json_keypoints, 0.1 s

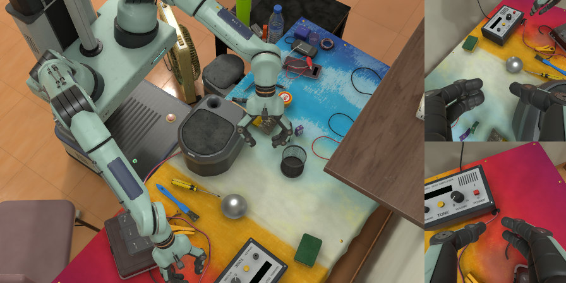R 783 -476 788, 43 -10 -90, -43 -89 -11, 31, tips 0 -30 175, 15 21 177, -15 26 178. L 761 -28 900, 30 -42 -85, -83 -56 -2, 48, tips 0 39 164, 15 -32 160, -15 -32 160. Camera 1104 -688 2341, -30 35 -89, 82 58 -4
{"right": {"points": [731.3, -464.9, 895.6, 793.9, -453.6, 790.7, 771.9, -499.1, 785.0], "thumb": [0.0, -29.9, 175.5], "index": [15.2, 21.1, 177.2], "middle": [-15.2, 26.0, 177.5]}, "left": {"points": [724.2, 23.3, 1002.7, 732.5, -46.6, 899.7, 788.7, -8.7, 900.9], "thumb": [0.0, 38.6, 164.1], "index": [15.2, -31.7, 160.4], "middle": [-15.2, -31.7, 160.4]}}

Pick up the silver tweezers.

{"right": {"points": [711.4, -442.6, 912.3, 774.2, -411.3, 808.4, 754.5, -480.5, 800.9], "thumb": [0.0, -41.9, 176.5], "index": [15.2, 36.1, 178.2], "middle": [-15.2, 36.0, 178.6]}, "left": {"points": [696.7, 62.7, 1010.5, 700.7, -0.3, 904.5, 750.8, 28.0, 905.2], "thumb": [0.0, 32.2, 158.8], "index": [15.2, -27.7, 160.4], "middle": [-15.2, -27.7, 160.4]}}
